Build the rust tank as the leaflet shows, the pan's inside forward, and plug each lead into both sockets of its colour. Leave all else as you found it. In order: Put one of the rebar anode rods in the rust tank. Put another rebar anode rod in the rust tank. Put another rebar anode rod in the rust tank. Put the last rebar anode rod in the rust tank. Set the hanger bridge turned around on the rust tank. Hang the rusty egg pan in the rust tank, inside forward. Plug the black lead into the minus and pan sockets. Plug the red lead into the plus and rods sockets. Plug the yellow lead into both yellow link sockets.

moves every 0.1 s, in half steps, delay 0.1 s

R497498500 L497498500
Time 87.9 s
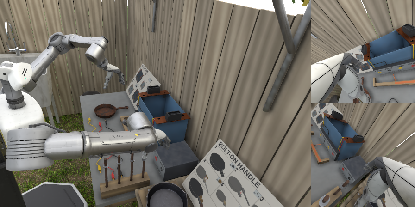C531 R514663419500600500571500571104t509490633i525612635m507613635r489613631e432597346 L451642528500600500429500429104t509510633i525388635m506387635r489387631e363597563

Ri499500500m500498500
Ri497500500m499479498r500489501
Ri494500500m498453484r499455493
Ri493500499m500442458r499437468
Rm501458454r500446443
Rm502482467r501475449
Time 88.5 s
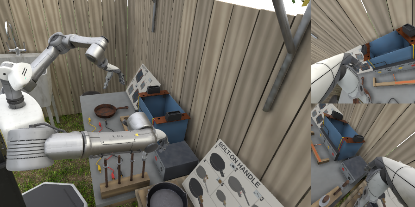C531 R514663419500600500571500571078t509490633i518612634m505556607r488556612e432597346 L451642528500600500429500429104t509510633i525388635m506387635r489387631e363597562

Rr501495476
Rm500499493r501499493
Rm500500495r501501497
hold
hold
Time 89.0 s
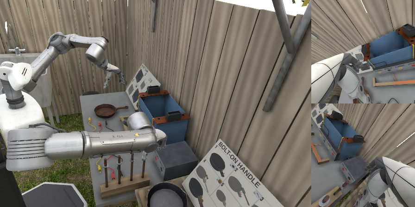C531 R514663419500600500571500571073t509490633i517612634m506547581r489543572e432597346 L451642528500600500429500429104t509510633i525388635m506387635r489387631e363597562

R497494500 L496494499
R497486500e504490501 L496488499e503490500
R496478499e504480501 L497480500e503482500
R496470499e504472501 L497472500e503474500
R497464500e504468501 L497466500e503468500
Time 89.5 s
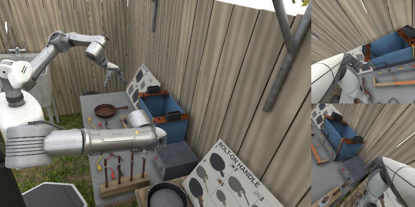C531 R514660419500600500571500571073t509490633i517612634m507547581r490544571e432595346 L451639528500600500429500429104t509510633i525388635m506387635r489387631e363595562

R497456500e504462501 L497456500e503462500
R497452500e504458501 L497450500e503458500
R497444500e502456501 L496446499e501456498
R497450500e503458503 L496450499e501458498
R496456499e504460501 L497456500e503460500
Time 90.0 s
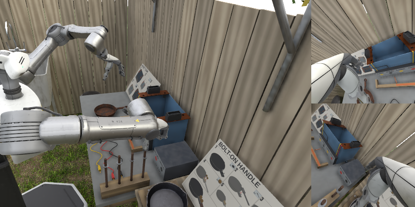C531 R514648419500600500571500571073t509490633i517612634m507547581r490544571e432584346 L451627528500600500429500429104t509510633i525388635m506387635r489387631e363584562

R496456499e504460501 L497458500e503460500
R497458500e506460500 L497460500e503460500
R497458500e506460500 L496458502e503460500
R497456500e504458501 L496456502e503460500
R496456499e504458501 L497456500e503460500
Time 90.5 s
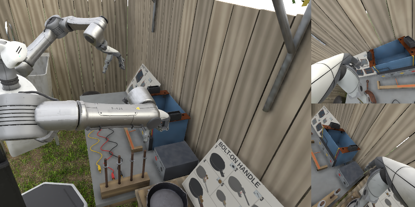C531 R514637419500600500571500571073t509490633i517612634m507547581r490544571e432573346 L451616528500600500429500429104t509510633i525388635m506387635r489387631e363573562

R496456499e504458501 L496456499e503460500
R497456500e504460501 L496456499e503460500
R497458500e506460502 L497458500e503460500
R497456500e504460501 L497456500e503460500
R497454500e504460501 L497456500e503460500
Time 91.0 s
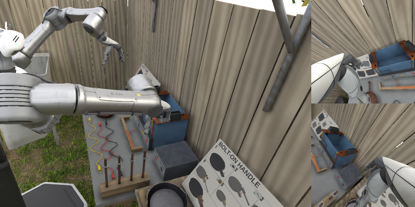C531 R514626419500600500571500571073t509490633i517612634m507547581r490544571e432562346 L451605528500600500429500429104t509510633i525388635m506387635r489387631e363562562

R496456499e504460501 L496458499e503460500
R496458499e506460500 L496458499e503460500
R497454500e506460500 L496454499e503458500
R497456500e506460502 L497456500e503460500
R496458499e504460501 L497460500e503462500
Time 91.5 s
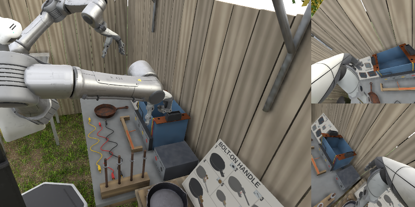C531 R514615419500600500571500571073t509490633i517612634m507547581r490544571e432551346 L451593528500600500429500429104t509510633i525388635m506387635r489387631e363551562

R496456499e504460501 L496458502e503462500
R497456500e504460501 L494458500e503460500
R497456500e506460502 L496456499e503460500
R496460499e507462501 L496460499e506462500
R496456499e506460500 L497456500e504460498
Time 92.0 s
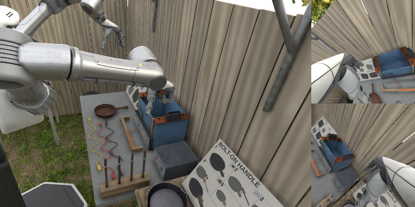C531 R514604419500600500571500571073t509490633i517612634m507547581r490544571e432540346 L451582528500600500429500429104t509510633i525388635m506387635r489387631e363540562

R497456500e506460502 L497456500e503460500
R497458500e506460502 L496458499e503462500
R494458500e504462501 L496460499e503462500
R494458500e506462500 L497460500e503462500
R497458500e507460501 L496458502e504462501
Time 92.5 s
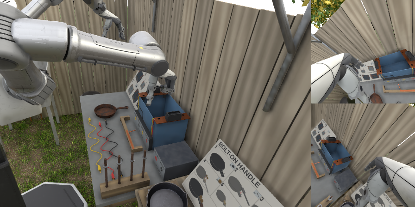C531 R514593419500600500571500571073t509490633i517612634m507547581r490544571e432529346 L451572528500600500429500429104t509510633i525388635m506387635r489387631e363529562

R497456500e506458502 L494456500e503460500
R497458500e506460502 L496458499e503460500
R496462499e506462500 L496464499e504462501
R496470499e508464499 L497472500e506466502
R496478499e507476501 L497478500e504478501
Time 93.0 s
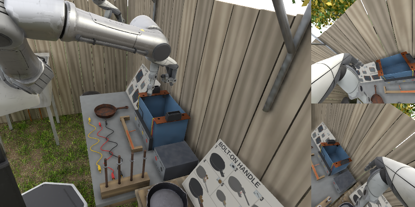C531 R514583419500600500571500571073t509490633i517612634m507547581r490544571e432518346 L451562528500600500429500429104t509510633i525388635m506387635r489387631e363518562

R497486500e507488501 L496486499e503490500
hold
hold
hold
hold
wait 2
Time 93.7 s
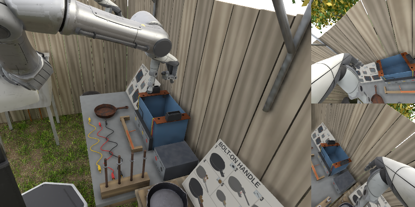C531 R514581419500600500571500571073t509490633i517612634m507547581r490544571e432514346 L451560528500600500429500429104t509510633i525388635m506387635r489387631e363515563

B501501498
B506508489
B514518474
B524529457
B532537444
B537543435
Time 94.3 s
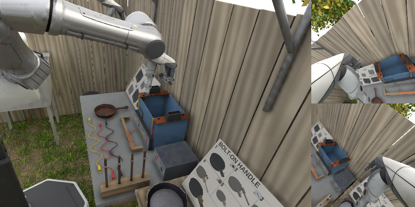C531 R511581414500600500576500565073t509490633i517612634m507547581r490544571e425514349 L456559527500600501424500435104t509510633i525388635m506387635r489387631e371515570

B539546431
B539546431
B537543436
B531536445
B524528457
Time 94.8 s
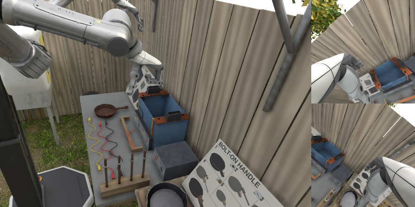C531 R500581408500600500589500545073t509490633i517612634m507547581r490544571e400515363 L474560531500600500411500455104t509510633i525388635m506387635r489387631e401515590

B515518473
hold
hold
hold
hold
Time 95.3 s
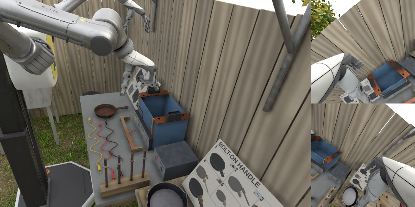C531 R496581405500600500593500537073t509490633i517612634m507547581r490544571e391515369 L481560530500600500407500463104t509510633i525388635m506387635r489387631e413514595

hold
R499498510 L501502511
hold
hold
hold
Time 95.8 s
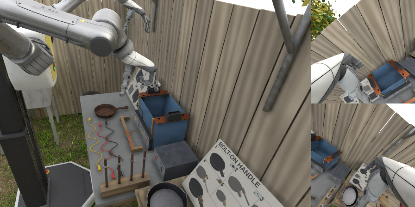C531 R496581405500600500593500537073t509490633i517612634m507547581r490544571e392514369 L481560530500600500407500462104t509510633i525388635m506387635r489387631e413515596

hold
hold
hold
hold
hold
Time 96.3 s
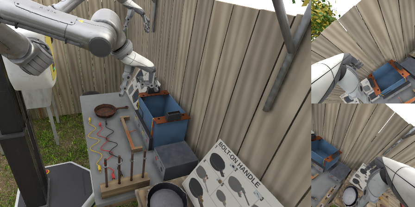C531 R496581404500600500593500537073t509490633i517612634m507547581r490544571e392514369 L481560529500600500407500463104t509510633i525388635m506387635r489387631e413515596

hold
hold
hold
hold
hold
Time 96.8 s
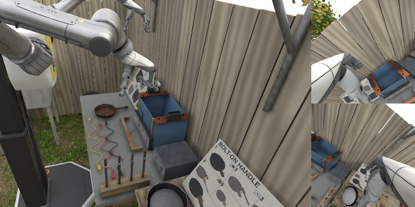C531 R495581404500600500593500537073t509490633i517612634m507547581r490544571e392514369 L481560529500600500407500463104t509510633i525388635m506387635r489387631e413515596

hold
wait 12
R496498502
R498502506499498502500
R498508514497492503500
R498520527495482503500
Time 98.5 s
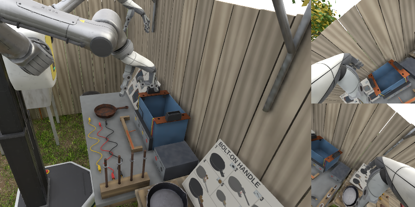C531 R496582405499600500592501539073t509490633i517612634m507547581r490544571e392514369 L481560529500600500407500463104t509510633i525388635m506387635r489387631e413515596

R496532539493472505500
R495542549492464509500e557522488
R493550557491458511500e569528490
R488558566492450509500e577540487
R483564572495442509500e581554482
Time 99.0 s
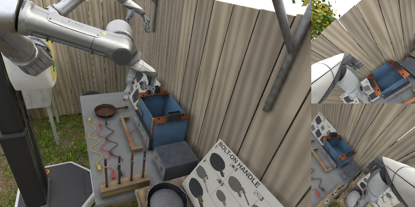C531 R495593417493599491576511564073t509490633i517612634m507547581r490544571e404519367 L481560529500600500407500463104t509510633i525388635m506387635r489387631e413515596

R475568573498436509500e585570480
R469568573502432507500e583588476
R465566570507430504500e578602477
R458566564513430500500
R458562556517430496500e555630476
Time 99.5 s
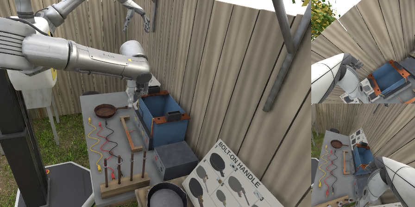C531 R489611436495599488524513596073t509490633i517612634m507547581r490544571e424537362 L481560529500600500407500463104t509510633i525388635m506387635r489387631e413515596

R457554548523434491500e539648475
R457548532529440488500e517658477
R459544518530444483500e497664479
R462538505531452479500e473664482
R467534490533460476500e451654487 L496498502
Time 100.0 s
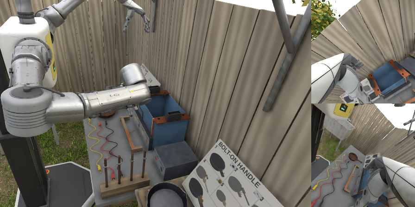C531 R479625446508599511468492594073t509490633i517612634m507547581r490544571e431574355 L481560529500600500407500463104t509510633i525388635m506387635r489387631e413515596

R468534473530468473500e433642493
R468534460527478471500e416630500
R467534446523486470500e401616505
R465534433519492469500e392600510
R461532425515496470500e388584515
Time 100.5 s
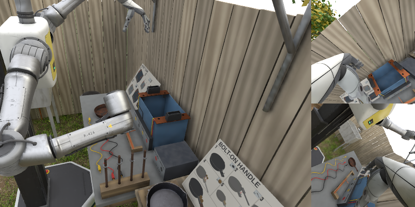C531 R472634436528587540444481581074t509490633i517612634m507547580r490544571e409611353 L481560530500600500407500463104t509510633i525388635m506387635r489387631e413515596

R457532421508500472500e388568521
R452532420504504474500e387552525
R448528422501508477500e391538526
R447524426497508482500e401528527
R446520433494508485500e414520527
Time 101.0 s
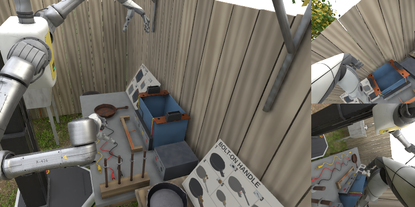C531 R461642415550574544443490581074t509490633i517612634m507547580r490544571e377628359 L481560529500600500407500463104t509510633i525388635m506387635r489387631e413515596

R451518443495506488500e427512524
R456514453494506492500e442506519
R466508466494504495500e459502515
R476504479495502496500e473502511
R488502490497502497500
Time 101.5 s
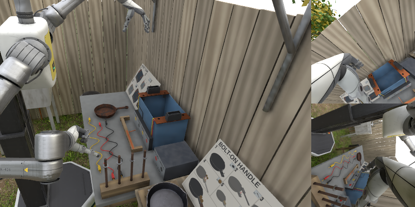C531 R449646401559571538447499585074t509490633i517612634m507547580r490544571e357632366 L481560529500600500407500463104t509510633i525388635m506387635r489387631e413515596

hold
hold
hold
hold
R496496502
R495496503
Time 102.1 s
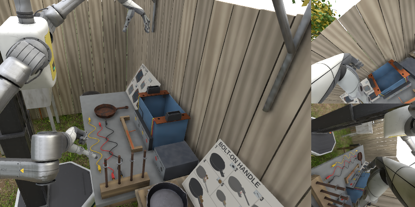C531 R449646400560571537448500585074t509490633i517612634m507547580r490544571e355632367 L481560529500600500407500463104t509510633i525388635m506387635r489387631e413515596

hold
hold
R497498503
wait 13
L493504496496502502500
L486512488490504505500e503508505
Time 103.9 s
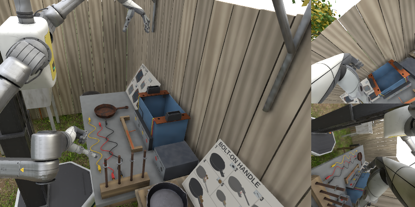C531 R449646400560571537447500585074t509490633i517612634m507547580r490544571e355632367 L481560529500600500407500463104t509510633i525388635m506387635r489387631e413515596

L480520480484506510500e502510507
L472526474477506515500e502514513
L464530465470506519500e504520517
L458530457462508523500e503524521
L452528449454506527500e502528525
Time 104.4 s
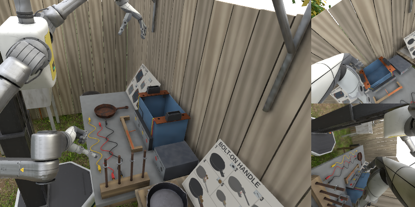C531 R449646400560571537447500585074t509490633i517612634m507547580r490544571e355632367 L475566522489598484406484468104t509510633i525388635m506387635r489387631e413518599

L446520443447504531500e503534531
L441508437440500533500e501538533
L444494437434494538500e499542536
L450478442430488543500e498546540
L463460448424482546500e495550543
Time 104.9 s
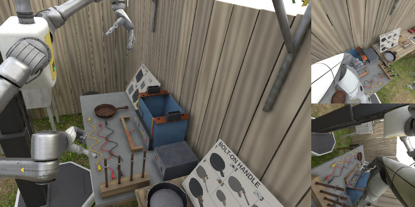C531 R449646400560571537447500585074t509490633i517612634m507547580r490544571e355632367 L460569505464573442416448487104t509510633i525388635m506387635r489387631e413526606

L483444462420472551500e492554543
L508436478421462556500e489556543
L537436500423454560500e488562545
L566448524426446566500e485564545
R497498500 L592470552429438571500e480562546
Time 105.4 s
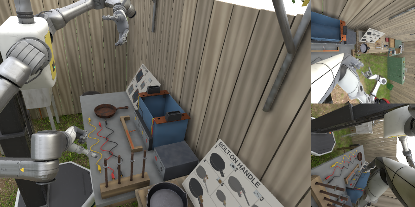C531 R449646400560571537447500585074t509490633i517612634m507547580r490544571e355632367 L460552494469501405449416516104t509510633i525388635m506387635r489387631e411538617

L612502579437432575500e477560543
L619544604444426581500e472560542
L615590621453424586500e469558539
L599636634462424591500e470560535
L570676638471426596500e466554534
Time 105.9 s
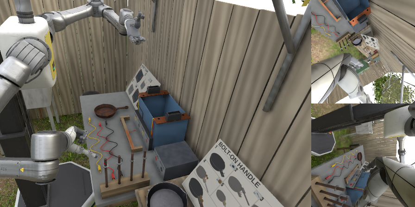C531 R449646400560571537447500585074t509490633i517612634m507547580r490544571e355632367 L492555515545456423493412546104t509510633i525388635m506387635r489387631e404552628

L532708635478428600500e466550531
L485732626486436601500e467548527
L441736613490442602500e467542524
L399730598496448601500e468534520
Re504506498 L363712578500456599500e466532518
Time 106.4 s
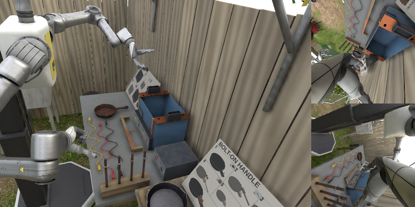C531 R449646400560571537447500585074t509490633i517612634m507547580r490544571e355631367 L499612551595514472529433568104t509510633i525388635m506387635r489387631e395566636

L339686560501464598500e470528514
L322658543502472593500e471526512
L318622529502480588500e478518510
L321594519501484579500e481518507
L332568510502488572500e479520509
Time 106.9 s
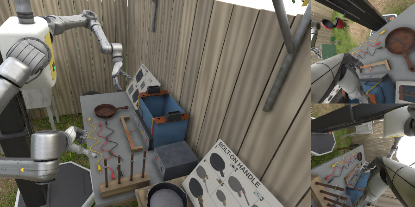C531 R449646400560571537447500585074t509490633i517612634m507547580r490544571e355632367 L457661567558581498550467580104t509510633i525388635m506387635r489387631e385574641

L348544503501492564500
L371526501499496554500
L396516499498498543500
L422508499498498533500
L446502499500498521500
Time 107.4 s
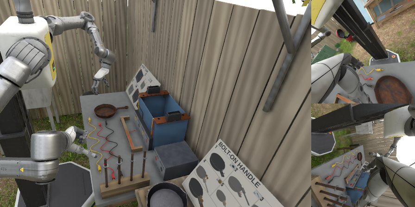C531 R448646400560571537447500585074t509490633i517612634m507547580r490544571e355632367 L418673568511599500555494583104t509510633i525388635m506387635r489387631e380578643

L472500500501500511500
L490500499500500506500
hold
hold
hold
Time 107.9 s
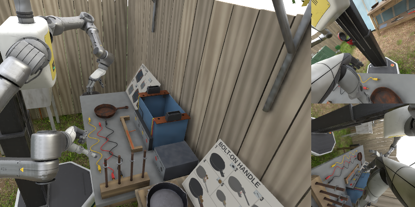C531 R449646400560571537447500585074t509490633i517612634m507547580r490544571e355632367 L411673568500600500555500584104t509510633i525388635m506387635r489387631e379578643

hold
hold
L496498502
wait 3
L497498500
hold
hold
R502508501t500503501i499497501 L497516500t500499500i500501500m500501500r500501500
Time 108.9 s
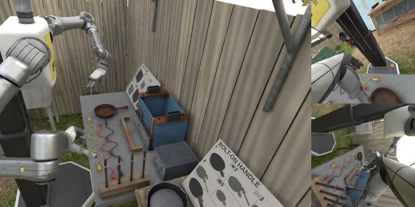C531 R449646400560571537447500585074t509490633i517612634m507547580r490544571e355632367 L411673568500600500555500584104t509510633i525388635m506387635r489387631e379578643

R506522505t501506501i500490502 L497536500t501496501i500504501m500504500r500504500
R515538507t502509500i500487501 L497560500t501493500i500507500m500508500r500508500
R519550508t502510500i500487500 L499572502t501491500i500509500m500510500r500510500
R521556510t502510500i500489500 L497564500t502490500i500510500m500511500r500510500
R519554508t502510500i500490500 L497542500t502490500i500510500m500511500r500510500
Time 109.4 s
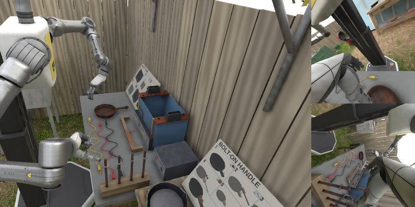C531 R452655402560571537447500585055t510501634i516597635m507547580r490544571e357635369 L411687568499600500555501584088t510501634i525397635m506397635r489396631e381586642

R513540506t502510500i500490500 L496520499t502489500i500510500m500511500r500511500
R507526504t502510500i500489500 L497506500t502489500i500511500m500511500r500511500
Rt502511500i500489500 Lt502489500i500511500m500511500r500511500
R499502502t502510500i500489500 Lt500500501i500502500m500502500r500506500
Rt502508500i500489500 Lt500490499i500505499m500503499r500505500
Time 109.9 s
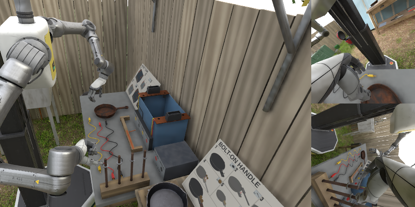C531 R455663403560571537447500585031t513517634i517580635m507547580r490544571e360639371 L411691568500600500555500584055t513485634i525414636m506414635r489413631e381591641

Rt501507500i499495500 Lt500501500i500502500m500502500r500501500
Rt501507500i499495500 Lt501497500i500505500m500505500r500503500
Rt500502500i500499500 Lt500498500i500501500m500500501
Rt500507498i502487497m500500499r500500499 Lt501481497i499509499m500503499
Rt500499500i500498500m500501500r499500500 Lt500499500i500501500m500501500r500501500
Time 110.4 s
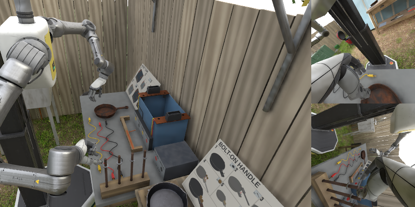C531 R455663403560571537447500585017t515526634i516572636m507547580r490544571e360639371 L411691568500600500555500584048t513481634i525418635m506416635r489417631e381590641

Rt500502500m500501500 Lt500498500i500502500m500502500
Rt500501501m500500501 Lt499508501i501497500
hold
Rt500507499i501493498m500499499
Rt500502500i500501500m500500499
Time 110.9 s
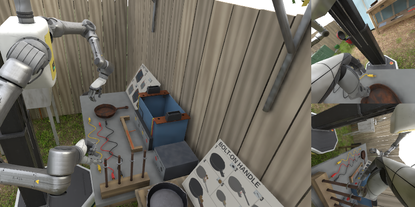C531 R455663403560571537447500585013t515529634i516570636m507547581r489544571e360639371 L411691568500600500555500584045t514479634i525419635m506418635r489418631e381590641

hold
Rm500500501
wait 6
R498498499
hold
hold
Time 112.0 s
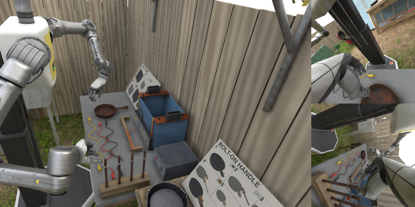C531 R456663403560571537447500585011t515531634i517570635m507547581r489544571e360639371 L411691568500600500555500584045t514480634i525419635m506418635r489418631e381590641

hold
R505508504
R513518509
R518524513
R520526514
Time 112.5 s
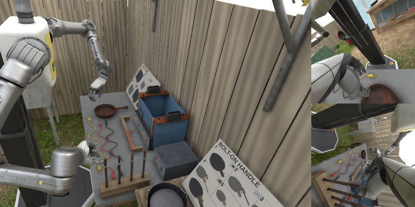C531 R458666404560571537447500585011t515531634i517570635m507547581r489544571e361640372 L410691568500600500555500584045t514480634i525419635m506418635r489418631e381590641

R520524514
R514520512e518516510
R508510506e511512509
R500502503
hold
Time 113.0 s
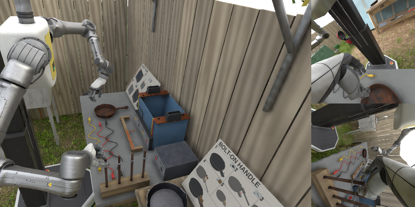C531 R462671407560571537447500585011t515531634i517570635m507547581r489544571e366644374 L411691568500600500555500584045t514480634i525419635m506418635r489418631e381590641

hold
Rt500501500i500498500
Rt501504500i500495500
Ri500495500
Rt500504500i500495500
Rt501503500i501495500
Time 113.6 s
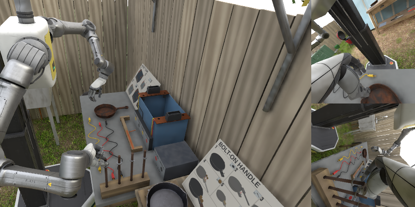C531 R462671407560571537447500585006t516534634i517566636m507547581r489544571e365644374 L411691568500600500555500584045t514480634i525419635m506418635r489418631e381590641

Rt501503500i501495500
Rt501503500i501494500
Rt499500500i500498499
Rt501514495i502485494m500500498r500500499
Rt503529487i505472485m500500496r500500497
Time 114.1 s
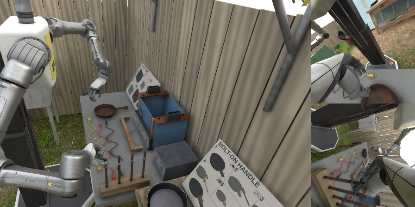C531 R462671407560571537447500585002t516536634i517561636m507547581r489544571e365644374 L411691568500600500555500584045t514480634i525419635m506418635r489418631e381590641

Rt505539481i508464479
R497496500t505537481m500500496r500500497
R497492500t504537482m500500497r500500497
R497482500t505536481m500500497r500500497
R497470500t505536482m500500497r500501497
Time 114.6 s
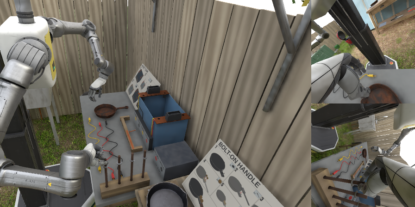C531 R462671407560571537447500585000t517539633i518560635m507547575r489544567e365643374 L411691568500600500555500584045t514480634i525419635m506418635r489418631e381590641

R499452502t505536481m500500497r500501497
R500434503t505536482i508464479m500500497r500501497
R501418508t504536482m500500497r500501497
R501408514500502500500t504536482m500500497r500501497e522480477
R504402527501504498500t504536482m500501497r500501498
